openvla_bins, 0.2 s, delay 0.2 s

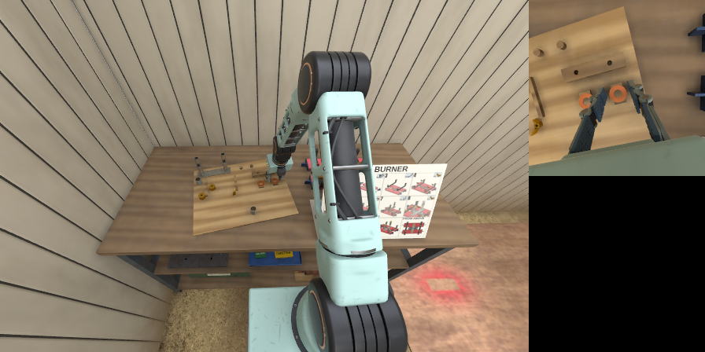R 50 7 913, -6 41 91, 97 -17 15, 47. Base. Head -2 48. Camera 728, 0 -66 -75

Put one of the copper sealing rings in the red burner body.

128 128 128 128 128 128 60 128 128 128 128 128
